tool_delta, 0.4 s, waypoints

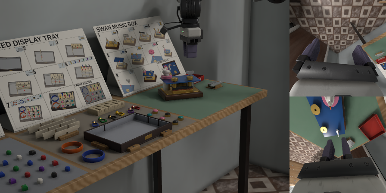R 164 321 1600, 0 100 0, -22 0 97, 24. L 698 247 1419, 0 100 0, -99 0 14, 94. Base. Camera 479, -1 29 96, 100 3 0

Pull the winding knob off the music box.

R499501567500500498500 L500500500
